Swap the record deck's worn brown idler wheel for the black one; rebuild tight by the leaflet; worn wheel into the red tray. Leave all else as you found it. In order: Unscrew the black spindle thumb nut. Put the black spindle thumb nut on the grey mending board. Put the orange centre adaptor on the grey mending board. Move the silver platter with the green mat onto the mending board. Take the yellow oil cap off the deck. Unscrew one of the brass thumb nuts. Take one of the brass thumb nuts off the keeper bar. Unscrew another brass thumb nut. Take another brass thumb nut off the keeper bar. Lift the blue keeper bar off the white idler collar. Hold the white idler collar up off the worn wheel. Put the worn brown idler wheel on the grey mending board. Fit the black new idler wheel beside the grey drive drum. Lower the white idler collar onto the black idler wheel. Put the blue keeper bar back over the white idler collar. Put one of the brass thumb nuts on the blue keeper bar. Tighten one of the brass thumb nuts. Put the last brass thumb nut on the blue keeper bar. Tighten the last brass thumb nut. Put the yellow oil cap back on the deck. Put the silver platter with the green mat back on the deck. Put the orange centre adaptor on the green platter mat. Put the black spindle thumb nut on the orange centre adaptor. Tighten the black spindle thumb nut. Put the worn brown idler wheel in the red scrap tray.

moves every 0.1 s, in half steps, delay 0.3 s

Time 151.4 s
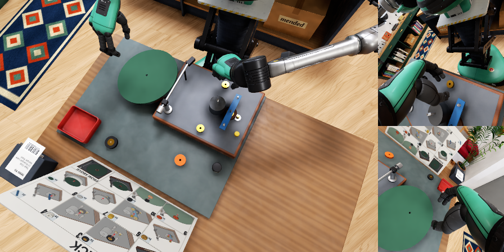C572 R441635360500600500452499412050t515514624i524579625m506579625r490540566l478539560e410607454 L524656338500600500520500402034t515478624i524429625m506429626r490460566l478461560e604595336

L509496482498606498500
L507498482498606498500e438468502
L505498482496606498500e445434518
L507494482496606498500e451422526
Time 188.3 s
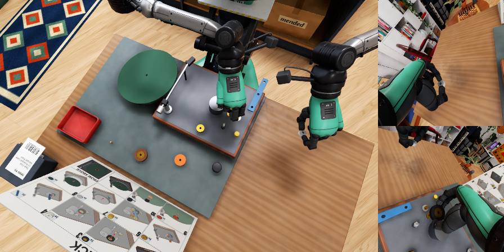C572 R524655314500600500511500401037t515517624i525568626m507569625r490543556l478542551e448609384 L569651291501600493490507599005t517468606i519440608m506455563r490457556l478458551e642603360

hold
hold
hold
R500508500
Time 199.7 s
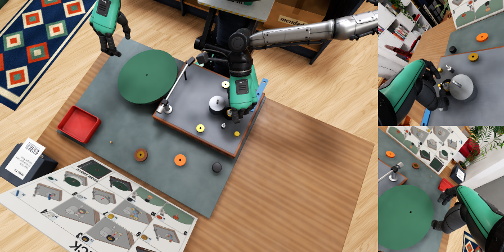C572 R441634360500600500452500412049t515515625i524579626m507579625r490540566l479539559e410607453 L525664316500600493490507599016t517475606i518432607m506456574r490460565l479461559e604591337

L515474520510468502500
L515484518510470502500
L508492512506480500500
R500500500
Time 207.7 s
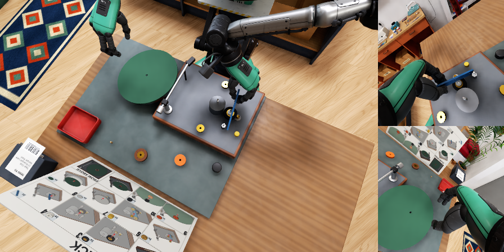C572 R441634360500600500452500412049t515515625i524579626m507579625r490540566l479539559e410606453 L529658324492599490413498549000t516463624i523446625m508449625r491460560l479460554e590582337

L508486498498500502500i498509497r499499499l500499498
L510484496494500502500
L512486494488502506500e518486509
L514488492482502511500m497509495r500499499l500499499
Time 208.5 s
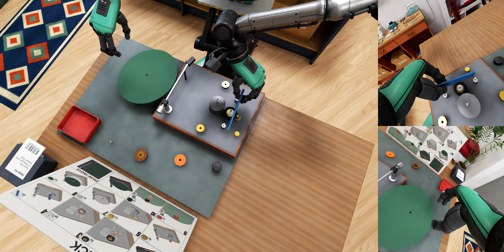C572 R441635360500600500452500412049t515515625i524579626m507579625r490540566l479539559e410607453 L532654322486597480414498551000t515463624i523447626m506449625r490458556l478458551e596580339

L512492494482504513500
L514492492482504513500
L512494492482504513500
L512494494482504513500
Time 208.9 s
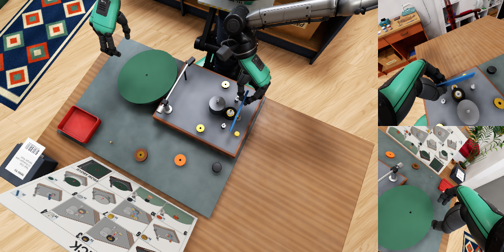C572 R441635360500600500452500412049t515515625i524579626m507579625r490540566l479539559e410606453 L534652320477592468416498553000t515463624i523447626m505449625r490458556l478458551e602580340

L508496496t500484494r500499500
hold
L500498500498500500500
hold
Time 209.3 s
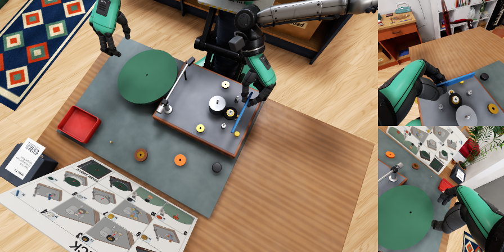C572 R441635360500600500452500412049t515515625i524579626m507579625r490540566l479539559e410606453 L536651318468585458417497556000t515463624i523447626m505449625r490458556l478458551e608581342

hold
L508502486500512506500
L517504471502526514500
L523506465503532518500
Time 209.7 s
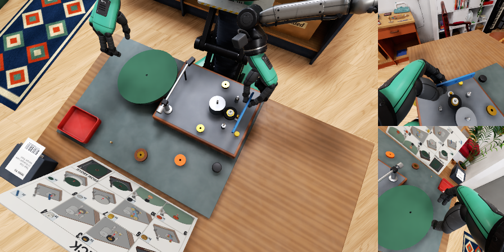C572 R441635360500600500452500412049t515515625i524579626m507579625r490540566l479539559e410606453 L536651318468585458417497556000t515463624i523447626m505449625r490457556l478458551e608581342

L523506467503534518500e603568543
L521506467503534516500e600580549
L521506467505532516500t499484495i499508497e590580555
L519506467505532516500e572572556
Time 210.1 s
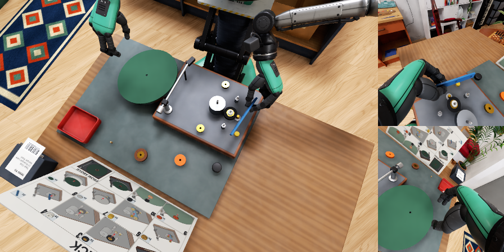C572 R441635360500600500452500412049t515515625i524579626m507579625r490540566l479539559e410606453 L538652313456583464427490567000t515463624i523447626m505449625r490457556l478458551e621586346

L519506465507532516500e558556552
L517508467508532514500
L513508470510532514500
L509508470510532514500
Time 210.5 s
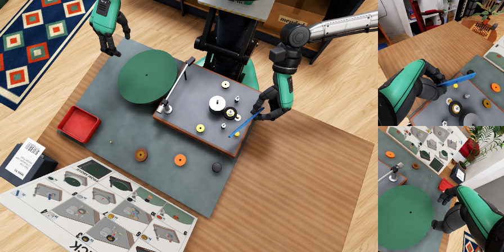C572 R441635360500600500452500412049t515515625i524579626m507579625r490540566l479539559e410606454 L541653307439577482449479583000t514463624i524447625m505449625r490457556l478458551e641604359

L507510470512532514500
L503512472514532512500
L501514472516532511500
L499514474516532509500
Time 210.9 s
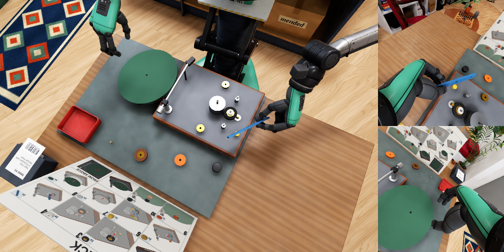C572 R441635360500600500452500412049t515515625i524579626m507579625r490540566l479539559e410606454 L543655301430571503471468590000t514463625i524447625m505449625r490457556l478458551e645608364

L497514474516530507500
L493514476518530505500
L491516476518530503500
L489518478518530503500
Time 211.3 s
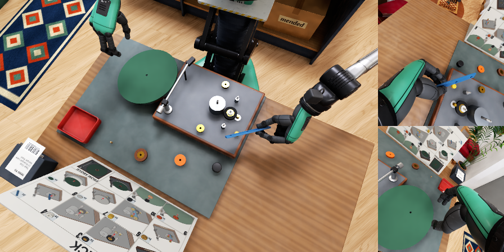C572 R441635360500600500452500412049t515515625i524579626m507579625r490540566l479539559e410606454 L543657297428565525492457590000t514463625i524447625m505449625r490457556l478458551e643607361

L489518478520530501500
L487518480520530499500t500483493m500508496
L485518480520530499500
L485520480520530497500
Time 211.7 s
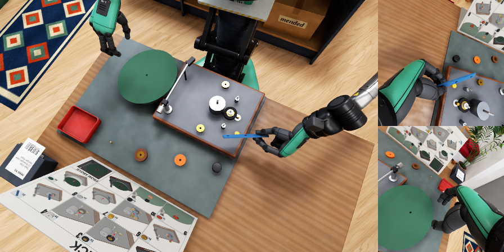C572 R441635360500600500452500412049t515515625i524579626m507579625r490540566l479539559e410606453 L541661293435557551514443581000t514463625i524447625m505449625r490457556l478458551e632604349

L485520480520530497500
L485518482518530495500
L487516484516526495500
L492510490510516496500
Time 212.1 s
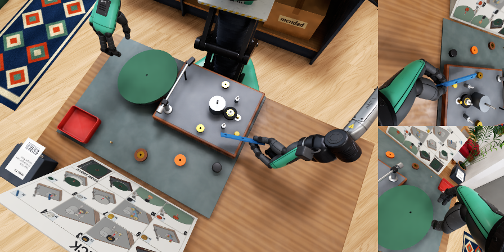C572 R441635360500600500452500412049t515515625i524579626m507579625r490540566l479539559e410606453 L539664290447549569528433569000t514463624i524447625m506448626r490457556l478458551e621605341

hold
hold
L502498502500500500500
hold
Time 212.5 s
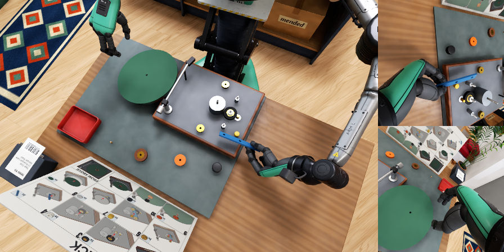C572 R441635360500600500452500412049t515515625i524579626m507579625r490540566l479539559e410606453 L537667287462542583537425555000t514463624i524447625m506448626r490457556l478458551e604610334

L500500500
hold
L498504500502500496500t501484494m500510495
L496508502502498490500
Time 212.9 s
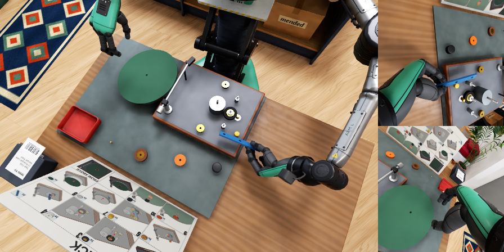C572 R441635360500600500452500412049t515515625i524579626m507579625r490540566l479539559e410606453 L537667287463542583537425555000t514463624i524447625m506448626r490457556l478458551e604610334

L494512502504498486500
L496512502504498486500
L496514502504498490500
L498514500502498492500
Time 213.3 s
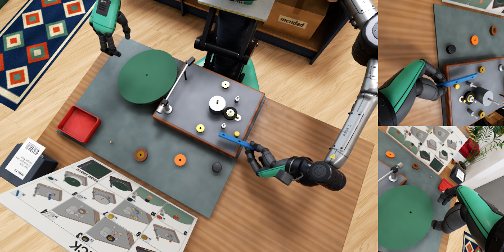C572 R441635360500600500452500412049t515515625i524579626m507579625r490540566l479539559e410606453 L537669287464543583533423554000t514463624i524447625m507448626r490457556l478458551e602610333

L498514500
L498510500
L500506502
hold
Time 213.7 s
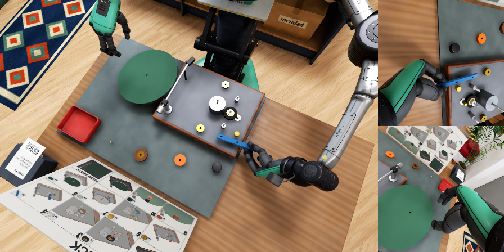C572 R441635360500600500452500412049t515515625i524579626m507579625r490540566l479539559e410606454 L536672287466543583527420553000t514463624i524447625m507448626r490457556l478458551e599610333

hold
L500498500
hold
hold
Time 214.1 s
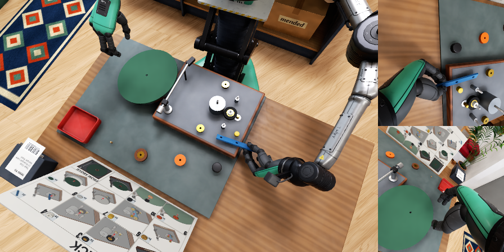C572 R441635360500600500452500412049t515515625i524579626m507579625r490540566l479539559e410606454 L536673288466543583527419553000t514463624i524447625m507448626r490457556l478458551e599611333

L500500500500500496500t501492497i499503498m499505497
L500500500502500492500t501500500i500501500m500501500
L498498500502500492500t500501500i500499500m500499500
L500498500502500492500t499501500i500498500m500498500
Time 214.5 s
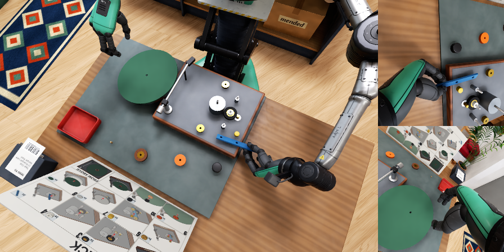C572 R441635360500600500452500412049t515515625i524579626m507579625r490540566l479539559e410606454 L536673288466543583527419553000t514463624i524447625m507448626r490457556l478458551e599610333

Lt499501500i500498500m500497500
L500500500t500502500i500497500m500497500
Lt500508500i500491500m500489500r500501502l500501503
Lt501513500i500486500m500485499r500502506
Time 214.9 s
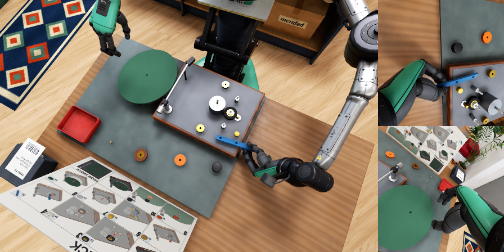C572 R441635360500600500452500412049t515515625i524579626m507579625r490540566l479539559e410606454 L536673287469544584522417552004t514465624i524445625m507446626r490457556l478458551e597610332

Li500488500m499487499r500501505l501502506
Lt500505500r500501503l500501503
Lr500500502
Lt500499500r500500502l500500502
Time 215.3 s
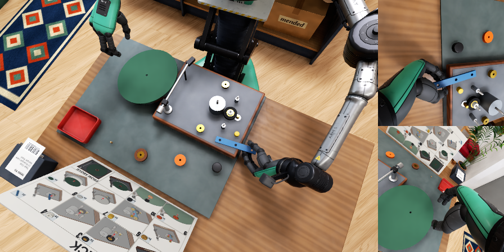C572 R441635360500600500452500412049t515515625i524579626m507579625r490540566l479539559e410606454 L536673287469544584522417552026t515475624i524434625m507434625r490459560l478459553e597610332

Lr500500502
Lr500500502
Lt500502500i500497500m500498500r500500502l500500502
L500498502494502498500t500504500i500495500m500496500e506486502
L498498502486504496500r500501501l501500501e514476504
L498494500476506495500r500501501l501501501
